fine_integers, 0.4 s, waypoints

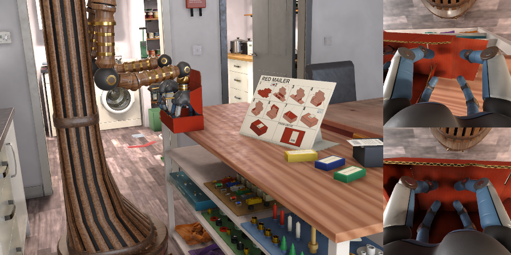R 419 -75 19, 0 -1 -100, 66 75 -1, 60, tips 0 -43 177, 38 -1 176, 0 36 176, -38 0 177. L 399 136 49, 8 -19 -98, -73 66 -18, 90, tips 0 55 179, 54 0 179, -4 -55 179, -55 0 179. Base. Camera -43 -2086 512, 23 94 -24, 97 -25 -5
41877,-7465,1874,11038,29383,-224,5995,0,-4311,17741,3846,-68,17639,36,3643,17599,-3842,-45,17654,39907,13638,4911,12609,-28538,3213,9013,0,5461,17897,5445,-4,17875,-380,-5512,17912,-5453,-16,17905,0,0,0

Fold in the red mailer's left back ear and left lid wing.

41954,-7443,888,11003,29370,-33,6772,0,-4307,17827,4262,-35,17801,26,4211,17818,-4271,-32,17821,40705,8509,4945,12386,-28616,3052,9005,0,5488,17935,5519,-4,17889,239,-5454,17807,-5481,-26,17918,18,5,7
